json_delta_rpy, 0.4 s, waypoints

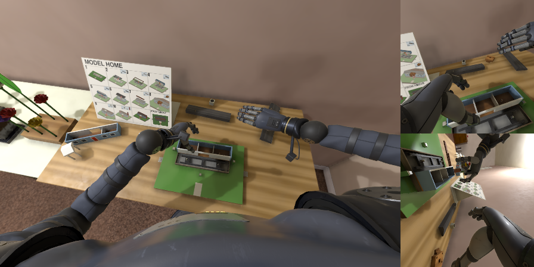R 468 -280 952, 73 5 -68, 17 95 25, 96, tips 15 -17 120, 21 110 121, 4 112 122, -13 112 119, -28 109 99. L 412 -18 928, -11 -46 -88, -97 25 -1, 71, tips 15 -4 126, 23 -89 125, 6 -91 125, -10 -40 66, -21 -39 60. Base. Camera 117 -9 1479, 51 -6 -86, -12 -99 0

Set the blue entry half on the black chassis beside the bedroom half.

{"right": {"position": {"x": 0.1, "y": 0.3, "z": 0.2}, "thumb": {"thumb_x": 0.8, "thumb_y": -0.8, "thumb_z": 0.4}, "little": {"little_x": 0.1, "little_y": 0.3, "little_z": 0.3}}, "left": {"position": {"x": 26.7, "y": 96.1, "z": 7.6}, "rotation": {"roll": 8.0, "pitch": -3.3, "yaw": 5.1}, "grip": 0.42, "thumb": {"thumb_x": 0.0, "thumb_y": -12.8, "thumb_z": -1.8}, "index": {"index_x": 0.0, "index_y": 20.8, "index_z": 0.0}, "middle": {"middle_x": 0.0, "middle_y": 20.2, "middle_z": 0.0}, "ring": {"ring_x": 0.0, "ring_y": -0.1, "ring_z": -0.5}, "little": {"little_x": 0.2, "little_y": 0.0, "little_z": 0.0}}}
